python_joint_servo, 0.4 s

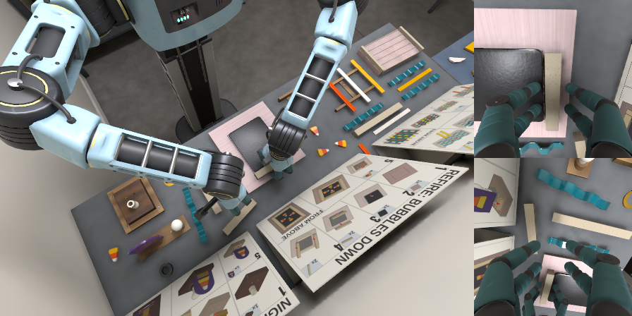R joints 108 34 -124 89 -73 68 34, 519 -179 119, 0 0 -100, -97 -23 0, 35, tips 19 -25 131, 19 26 131, -19 25 131, -19 -25 131. L joints 97 0 -127 69 -68 59 61, 502 -6 40, 0 0 -100, 100 0 0, 35, tips 18 25 131, 19 -26 131, -19 -26 131, -19 26 131. Torso joints 781. Base. Camera 616 -210 739, -27 16 -95, 55 84 -1
right.servo_j([1.886, 0.594, -2.156, 1.555, -1.282, 1.182, 0.599])
right.gripper.move(0.035)
right.move_thumb(0.019, -0.025, 0.131)
right.move_index(0.019, 0.026, 0.131)
right.move_middle(-0.019, 0.025, 0.131)
right.move_ring(-0.019, -0.025, 0.131)
left.servo_j([1.699, 0.001, -2.210, 1.209, -1.186, 1.038, 1.065])
left.gripper.move(0.035)
left.move_thumb(0.018, 0.025, 0.131)
left.move_index(0.019, -0.026, 0.131)
left.move_middle(-0.019, -0.026, 0.131)
left.move_ring(-0.019, 0.026, 0.131)
torso.move(0.781)
base.move(0.000, 0.000, 0.000)

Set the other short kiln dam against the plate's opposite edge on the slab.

right.servo_j([1.787, 0.492, -2.127, 1.315, -1.250, 1.192, 0.479])
right.move_thumb(0.019, -0.025, 0.132)
left.servo_j([1.846, 0.094, -2.147, 1.325, -1.139, 1.134, 1.059])
left.move_middle(-0.019, -0.025, 0.131)
